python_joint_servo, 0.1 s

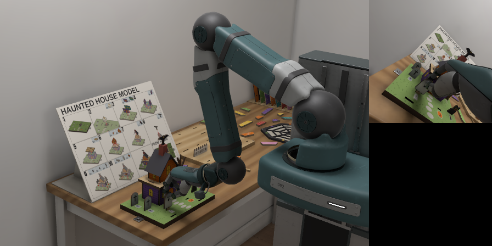R joints 93 60 140 -80 1, 51 -412 858, -2 -39 -92, -6 -92 40, 0, tips 21 55 118, 22 67 127, 5 37 70. Torso joints 729. Base. Camera 1169 479 1620, -74 -57 -35, -62 78 3
arm.servo_j([1.630, 1.045, 2.446, -1.401, 0.010])
arm.gripper.move(0.000)
arm.move_thumb(0.021, 0.055, 0.118)
arm.move_index(0.022, 0.067, 0.127)
arm.move_middle(0.005, 0.037, 0.070)
torso.move(0.729)
base.move(0.000, 0.000, 0.000)

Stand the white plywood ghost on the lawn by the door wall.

arm.servo_j([1.630, 1.064, 2.434, -1.409, 0.010])
arm.move_thumb(0.022, 0.061, 0.115)
arm.move_index(0.021, 0.059, 0.125)
arm.move_middle(0.005, 0.037, 0.071)
